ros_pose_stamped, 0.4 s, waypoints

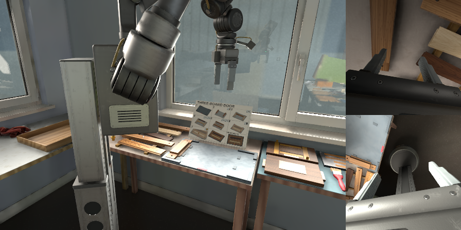R 378 -80 477, 0 0 -100, 0 -100 0, 110. L 2 753 94, 0 0 -100, 85 -53 0, 74. Base. Camera 75 -786 593, 16 94 -30, 99 -16 0
right_pose: {position: {x: 0.3781, y: -0.0795, z: 0.4773}, orientation: {x: -1.000, y: 0.000, z: 0.000, w: 0.000}}
right_gripper: {position: 0.1100}
left_pose: {position: {x: 0.0018, y: 0.7535, z: 0.0936}, orientation: {x: -0.874, y: -0.486, z: 0.001, w: 0.000}}
left_gripper: {position: 0.0738}
base: {forward: 0.0000, left: 0.0000, turn_left: 0.000}

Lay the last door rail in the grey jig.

right_pose: {position: {x: 0.3786, y: -0.0792, z: 0.4767}, orientation: {x: -1.000, y: 0.000, z: 0.000, w: 0.000}}
left_pose: {position: {x: -0.0421, y: 0.7993, z: 0.0585}, orientation: {x: -0.866, y: -0.500, z: 0.003, w: 0.001}}
base: {forward: 0.0001, left: 0.0000, turn_left: 0.000}
